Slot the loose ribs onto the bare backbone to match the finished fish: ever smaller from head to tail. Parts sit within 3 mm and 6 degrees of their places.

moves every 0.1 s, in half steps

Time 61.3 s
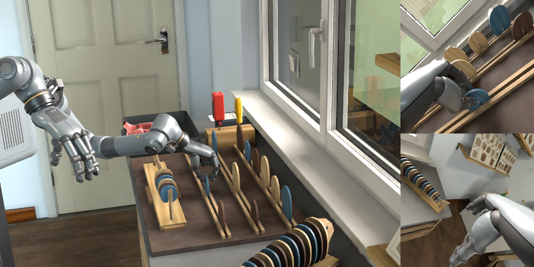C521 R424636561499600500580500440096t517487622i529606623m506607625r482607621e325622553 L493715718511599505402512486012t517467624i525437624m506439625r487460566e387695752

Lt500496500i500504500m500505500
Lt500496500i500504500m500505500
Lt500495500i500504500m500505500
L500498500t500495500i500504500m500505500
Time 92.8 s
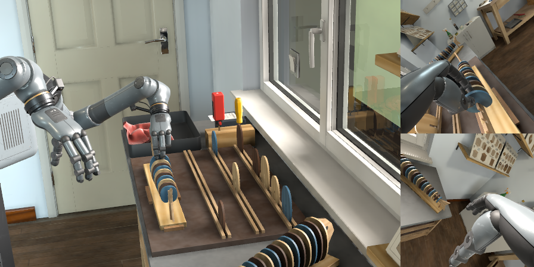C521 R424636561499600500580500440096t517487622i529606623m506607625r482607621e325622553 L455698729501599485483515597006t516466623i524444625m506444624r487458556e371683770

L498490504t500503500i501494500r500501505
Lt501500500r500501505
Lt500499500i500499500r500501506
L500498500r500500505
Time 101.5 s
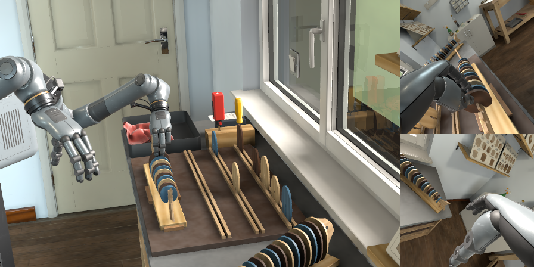C521 R424636561499600500580500440096t517487622i529606623m506607625r482607621e325622553 L454697734498599486480513597002t516464624i524446625m506446624r486457556e371682771

Lt500501500i500498500m500498500
Lt500500499i500498499m500497499
L500498502t500501500i500497500m500497500
L498492504t500504500i501493500m500495500r500502504
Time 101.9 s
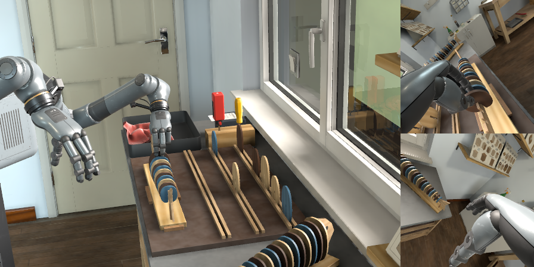C521 R424636561499600500580500440096t517487622i529606623m506607625r482607621e325622553 L454697734498599486480513597006t516466623i524443625m506442624r486457556e371682771

L498488504t501504500i500495500r500503506
Lt501502500r500502507
Lt501500500r500501506
L500500500t500499500r500500505
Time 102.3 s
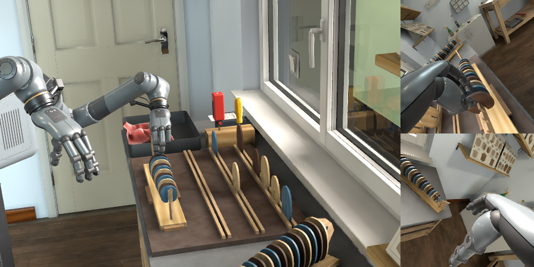C521 R424636561499600500580500440096t517487622i529606623m506607625r482607621e325622553 L454696735498599486480513597013t517468623i525439625m506439624r487460564e371681771

hold
L500498500t500503500i500497500m500497500
L500490500t500507500i501493500m500493500
L502480500500498500500
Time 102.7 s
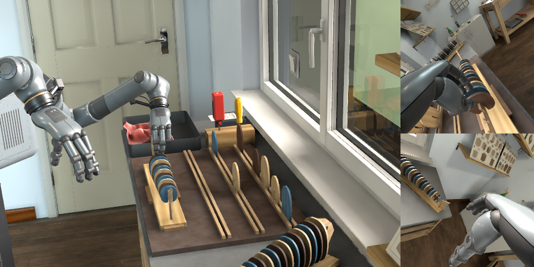C521 R424636561499600500580500440096t517487622i529606623m506607625r482607621e325622553 L454694735498599486480513597021t517472623i525434625m506435624r487460566e371681771

L512478496500494500500
L528480490500486500500i500499500
L554488480500474500500
L580496469502462500500
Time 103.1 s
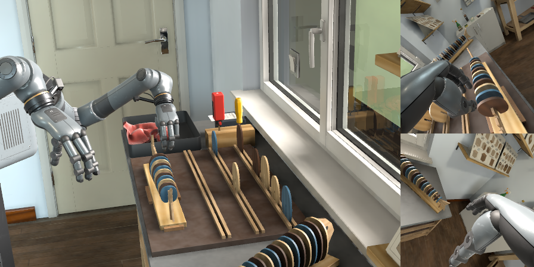C521 R424635561499600500580500440096t517487622i529606623m506607625r482607621e325622553 L463691731500599487466513593026t517475623i525432625m506432624r487460566e376680771

L602500461504452500500
L616498455504446500500
L622498453502442498500
L622500453502442496500
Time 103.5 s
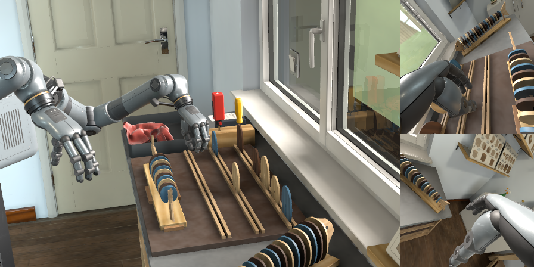C521 R424636561499600500580500440096t517487622i529606623m506607625r482607621e325622553 L488691722504599490432510572026t517475623i525432625m506432624r487460566e390679769

L622500453504442496500
L622498453504442496500
L622498453504442496500
L622504451504442496500
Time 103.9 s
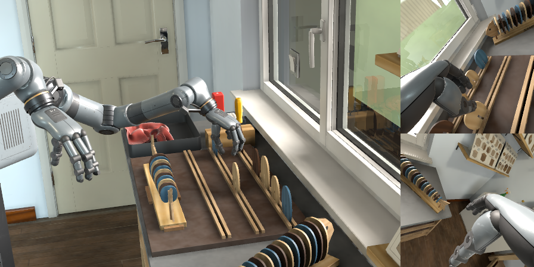C521 R424635561499600500580500440096t517487622i529606623m506607625r482607621e325622553 L515691713508600496408509537026t517475623i525432625m506432624r487460566e409676760

L622518451504442496500
L622534453504442496500
L610550455504448496500
L594558461504456496500
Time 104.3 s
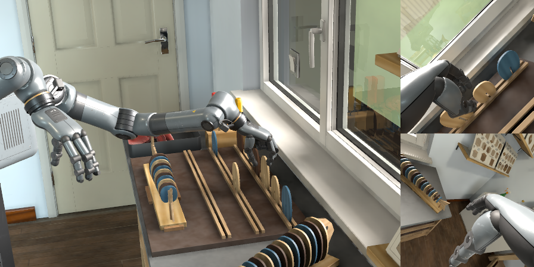C521 R424636561499600500580500440096t517487622i529606623m506607625r482607621e325622553 L540700703509600502400509499026t517475623i525432625m506432624r487460566e428673739

L566548472504468496500
L538530482502480496500
L516514492
hold
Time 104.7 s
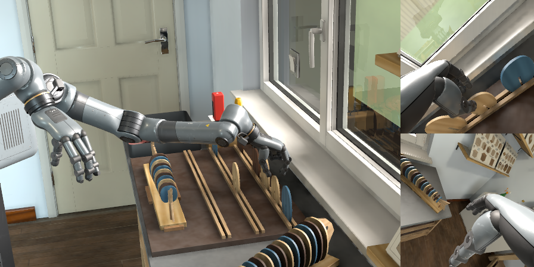C521 R424636561499600500580500440096t517487622i529606623m506607625r482607621e325622553 L547705700511599504402511486026t517475623i525432625m506432624r487460566e434671726

hold
hold
L500512500t500497500i500503500m500502500
L500522500t500495500i500505500m500505500
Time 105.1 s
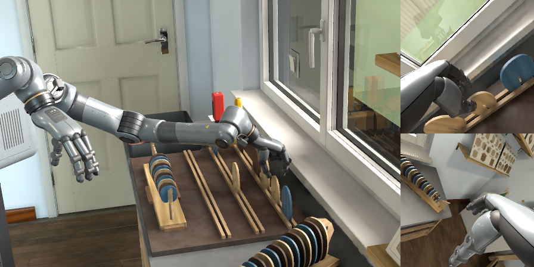C521 R424636561499600500580500440096t517487622i529606623m506607625r482607621e325622553 L547707700511599504402511487024t517474623i525433625m506433624r487460566e434672726

L500526500i499505500
L500522500t500496500i499506500m500505500
L500512500t500496500i499506500m500505500
L500504500i499506500m500505500
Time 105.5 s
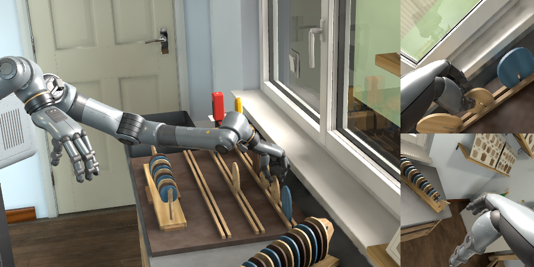C521 R424636561499600500580500440096t517487622i529606623m506607625r482607621e325622552 L547711700511599504402511487013t517469623i525439625m506438624r487460566e433673725

Lt500496500i499506500m500505500
Lt500496500i499506500m500505500
Lt500496500i499506499m500505500
L500496500t500496500i500503499m500505500
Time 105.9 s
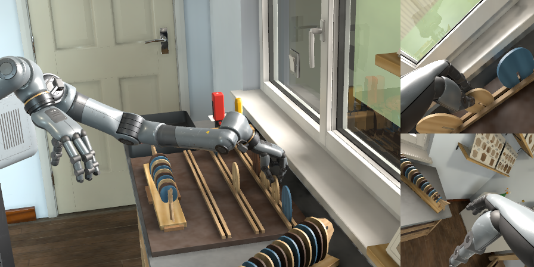C521 R424636561499600500580500440096t517487622i529606623m506607625r482607621e325622553 L547711700511599504402511487004t517466624i524446625m506445625r487460566e433673725

L500486500t500499500i500503499m500500499
L500468500t502484495i499509497m500505497r500500499
L496440502t504471487i499516493m500512493r500500497
L488416504500504502500t506462479i498521489m500517490
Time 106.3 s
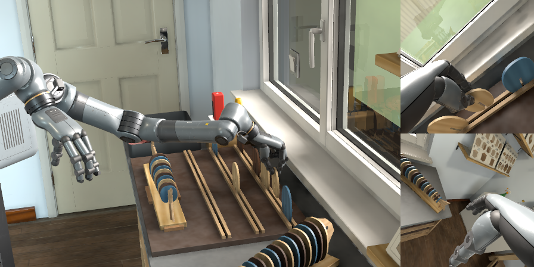C521 R424636561499600500580500440096t517487622i529606623m506607625r482607621e325622553 L547702700511599504402512487000t516463623i524447625m506446624r487459565e434671726

L470404512500514502500t506464480r500500497
L446402522500526500500t506464480i498522489m500517490r500500497
L418404537500538500500
L398406547498548500500t506465481r500500497
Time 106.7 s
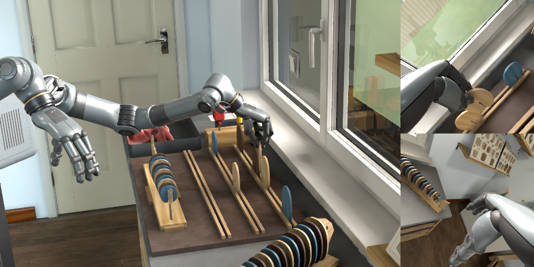C521 R424636561499600500580501440096t517487622i529606623m506607625r482607621e325622553 L533680706512599502401512509000t516462623i524446625m506446624r487459561e430670740

L386424551498554500500
L382446551500556502500r500500497
L382474549500556502500
L384492549500556502500
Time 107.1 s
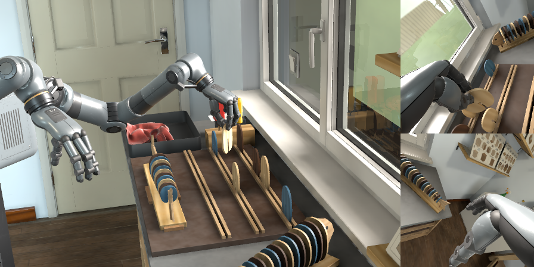C521 R424636561499600500580500440096t517487622i529606623m506607625r482607621e325622552 L508670716512599496413513548000t516462623i524447625m506446624r487459558e415673757

L384500551500556502500r500499499
L382502551498556502500
L382502551498556502500
L384502551500556502500m500517491r500499499
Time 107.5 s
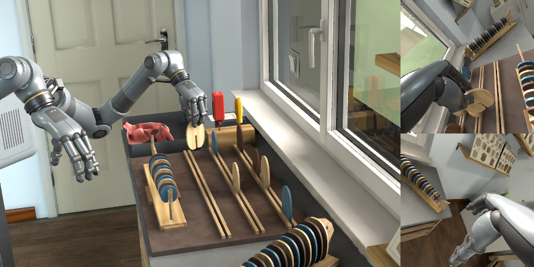C521 R424635561499600500580500440096t517487622i529606623m506607625r482607621e325622552 L482670727510599491440513579000t516462623i524447625m506446624r487459557e399680764

L384504551500558502500e438502528
L386506549500556502500e422474553
L398512545498550502500e414456559
L414522537498542504500e418456549
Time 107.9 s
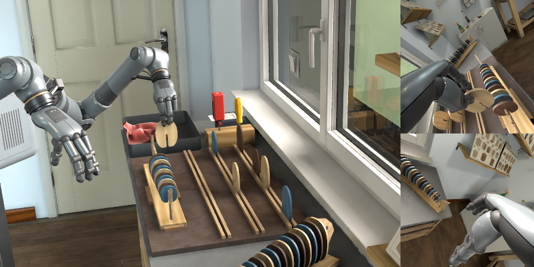C521 R424635561499600500580500440096t517487622i529606623m506607625r482607621e325622553 L459672737506599489474513596000t516462623i524447625m506446624r487458557e382676773

L440538524498528504500e440478524
L466548514498516502500
L486542506500508502500
L498526502
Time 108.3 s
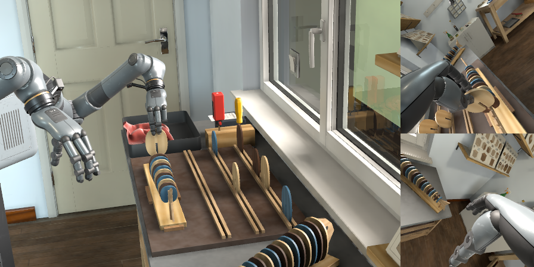C521 R424636561499600500580500440096t517487622i529606623m506607625r482607621e325622553 L452680739504599488485513598000t516462623i524447625m506446624r487458557e372675775

L500512500
hold
hold
hold
L502504502498496498500
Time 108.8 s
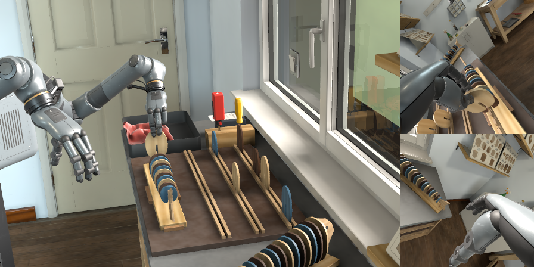C521 R424635561499600500580500440096t517487622i529606623m506607625r482607621e325622553 L452682739504599488485513598000t516462623i524447625m506446624r487458557e372675775

L502510502496492496500
L500520500
L500532498
L500544500
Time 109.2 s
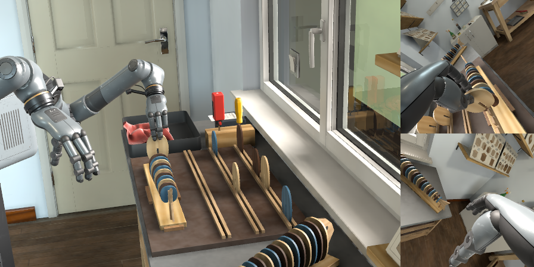C521 R424635561499600500580500440096t517487622i529606623m506607625r482607621e325622553 L453686739506599486482515597000t516462623i524447625m506446624r487458557e369678774

L500550500
L500544500
L500532500
L500518500
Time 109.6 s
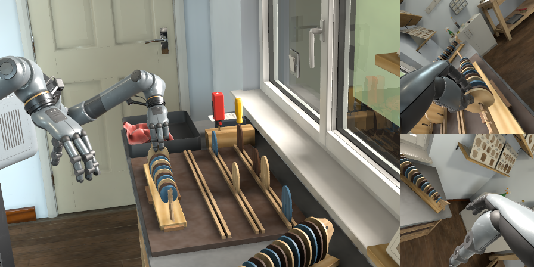C521 R424635561499600500580500440096t517487622i529606623m506607625r482607621e325622553 L453696739506599486482514597000t516462623i524447625m506446624r487458557e367680772

L500508500
L500502500500498500500
hold
hold
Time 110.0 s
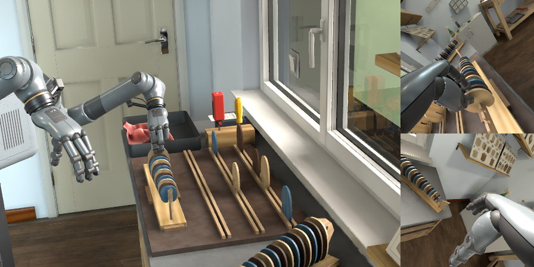C521 R424636561499600500580500440096t517487622i529606623m506607625r482607621e325622553 L453697739506599486481514597000t516462623i524447625m506446624r487458557e366681771

L500502500t503481492i499512495m500509495
Lt500501500i500501500m500501500
L500502500i500499500m500499500
Lt500501500i500498500m500498500
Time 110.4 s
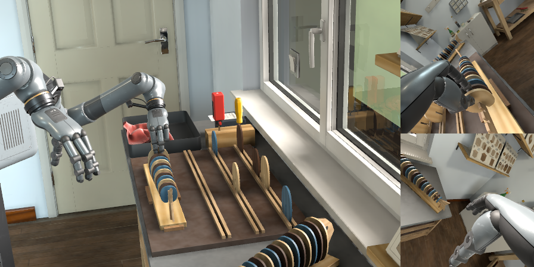C521 R424636561499600500580500440096t517487622i529606623m506607625r482607621e325622553 L453697739506599486481514597003t516465623i524445625m506445624r487458557e366681771

Lt500500499i500498500m500497500
L498496502t500501500i500497500m500497500
L498492504t500504500i501494500m500495500r500501504
L500488504r500501505
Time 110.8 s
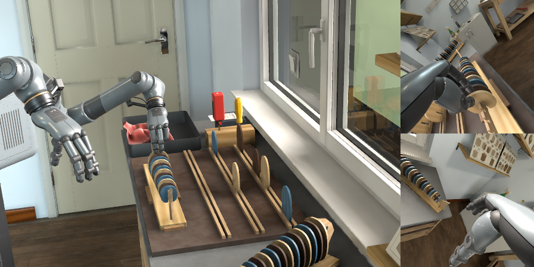C521 R424636561499600500580500440096t517487622i529606623m506607625r482607621e325622553 L453696740506599486481515597010t516467623i525441625m506441624r487458559e366681771

L500492502t500501500r500501505
Lr500501506
Li500500499r500501505
hold
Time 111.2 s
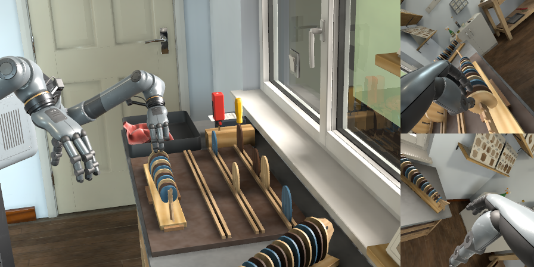C521 R424636561499600500580500440096t517487622i529606623m506607625r482607621e325622553 L453695740506599486481514597012t516468623i525439625m506439624r487460565e366680772

L500498500t500503500i500497499m500496500r500500502
L500490500t500507500i501493500m500493500
L500482500
L500482502
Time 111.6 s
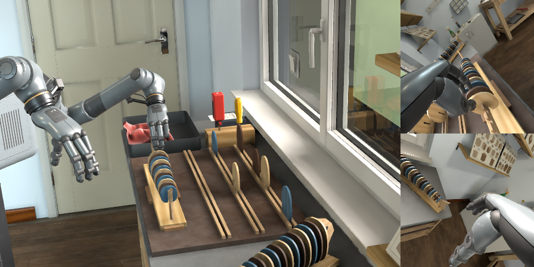C521 R424636561499600500580500440096t517487622i529606623m506607625r482607621e325622553 L453693740506599486481514597024t516474623i525433624m506433624r487460567e367680772

L504484506500496500500
L514490522500486500500
L526496538500476500500
L540500556500464502500
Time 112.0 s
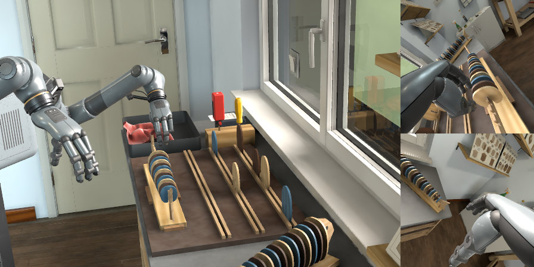C521 R424636561499600500580500440096t517487622i529606623m506607625r482607621e325622553 L457691746507599487468514594026t516474623i525432624m506432624r487460567e367679773

L552502572502452502500
L557502580502446502500
L559500582502446500500
L559500582502446500500
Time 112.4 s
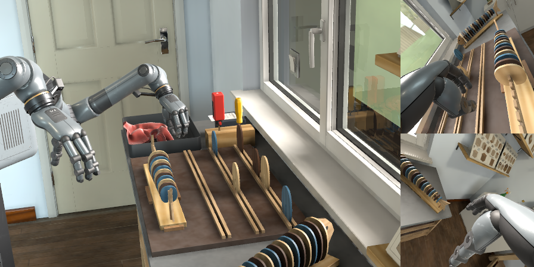C521 R424635561499600500580500440096t517487622i529606623m506607625r482607621e325622553 L470691764510599492434513574026t516474623i525432624m506432624r487460567e370678773

L561500582502444500500
L561500584502444500500
L561500584502444500500
L561500582504444502500
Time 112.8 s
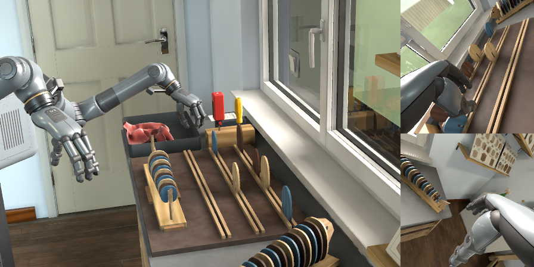C521 R424635561499600500580500440096t517487622i529606623m506607625r482607621e325622553 L483691782512599497409512541026t516474623i525432624m506432624r487460567e375677774

L561504582504444502500
L561514582502444500500
L561526580502446500500
L552542570504452500500
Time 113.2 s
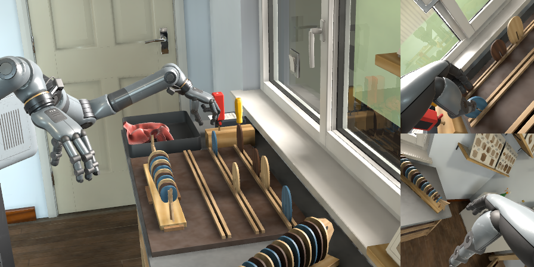C521 R424635561500600500580500440096t517487622i529606623m506607625r482607621e325622553 L494694798510599502401510506026t516474623i525432624m506432624r487460567e385674774

L542552556504462500500
L528544536504476500500
L514528518502486498500
L504514506502494498500
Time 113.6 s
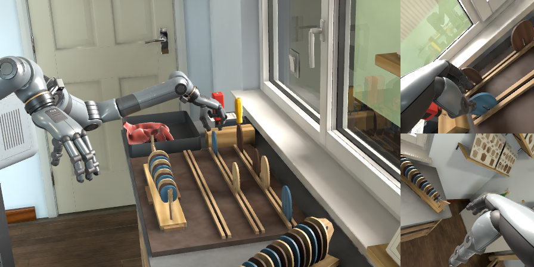C521 R424636561499600500580500440096t517487622i529606623m506607625r482607621e325622553 L500703807510599505402510486026t516474623i525432624m506432624r487460567e390675772

hold
hold
hold
L502510500t500498500i500502500m500502500
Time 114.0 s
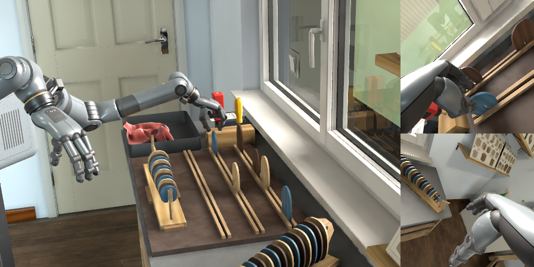C521 R424636561499600500580500440096t517487622i529606623m506607625r482607621e325622553 L500704807510599506402511486026t516474623i525432624m506432624r487460567e390675772

L502518500t500496500i500504500m500505500
L500522500498498500500
L500520500t500496500i500504500m500505500
L500512500500500500500i500504500m500505500
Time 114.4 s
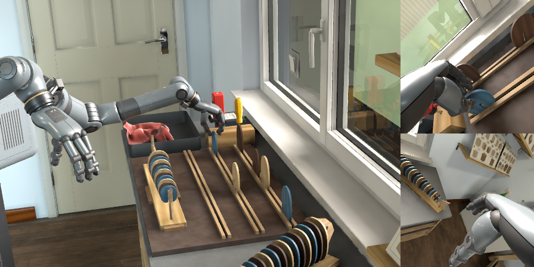C521 R424635561499600500580500440096t517487622i529606623m506607625r482607621e325622553 L501708807510599505402510485016t516470623i525436624m506438624r487460567e390677771

Lt500497500i500504500m500505500
Lt500497500i500504500m500505500
Li500504500m500505500
Lt500497500i500504500m500505500
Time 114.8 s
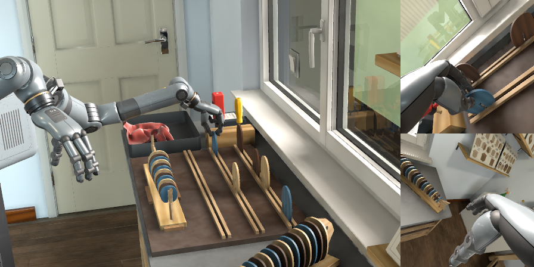C521 R424636561499600500580500440096t517487622i529606623m506607625r482607621e325622553 L501708807510599505402511486008t517467623i525441624m506444625r487460567e390677770

L498498500t500497500i500504500m500505500
L498486500t500497500i500504500m500504500
L500468500t500501500i500504500m500501500
L498440498500502500500i500505500
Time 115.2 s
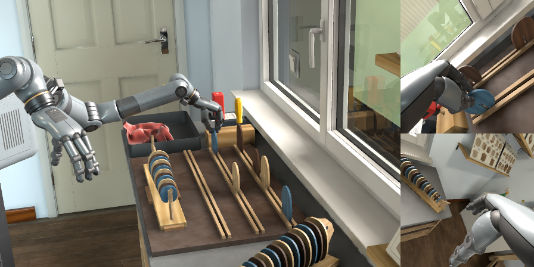C521 R424636561499600500580500440096t517487622i529606623m506607625r482607621e325622553 L501704807510599505402510486004t516467624i524445625m506447625r487460567e390676771

L494418494500504500500t502486496i500506498m500507496r500500499
L484404480500514500500t504471488i499511494m500514492r500500497
L472402466500526500500t506461480i499516491m500519489e484468524
L458414450500538500500t505464481r500500497
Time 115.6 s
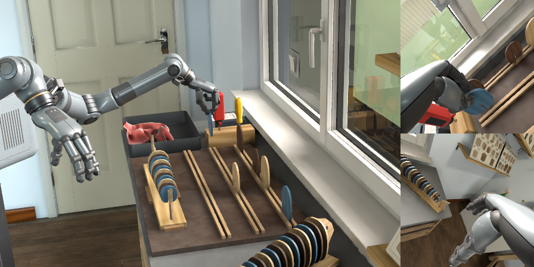C521 R424635561499600500580500440096t517487622i529606623m506607625r482607621e325622553 L496683802511599504401511500000t517463623i524446624m506448624r487460564e389670775

L446434436498548500500i499518491r500500497
L440460428498552500500r500500497
L440482426498556500500m500519488r500500497
L440496426498556500500
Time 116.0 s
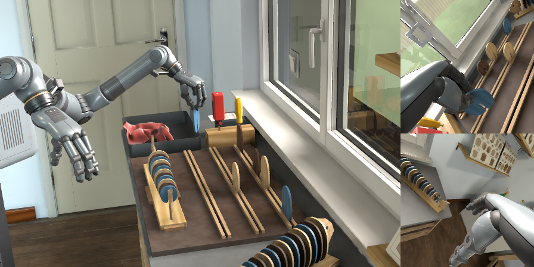C521 R424636561499600500580500440096t517487622i529606623m506607625r482607621e325622553 L484676786512599500408511538000t517463622i524446624m506448624r487460560e382671777

L440500424496556500500t505466482r500499497
L440500424496556502500
L440500424498556502500
L440500424498558500500r500499498
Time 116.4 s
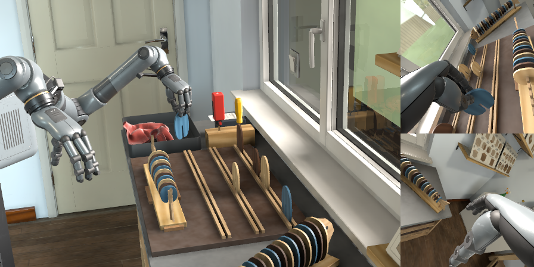C521 R424635561499600500580500440096t517487622i529606623m506607625r482607621e325622553 L470676769510599494431511572000t517463622i524446624m506448624r487459558e377674776

L440500424498558500500
L440500424498556502500e488502500
L442504426496554502500e478484512
L446512432496550500500e474478516
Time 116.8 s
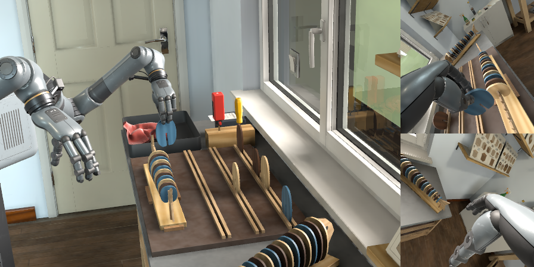C521 R424636561499600500580500440096t517487622i529606623m506607625r482607621e325622553 L459676754507599490461512591000t517463622i524446624m506448624r487458557e373674776

L454520442498542500500e476476516
L468522460498530502500e484484510
L482518476498518502500e492496502
L492510488
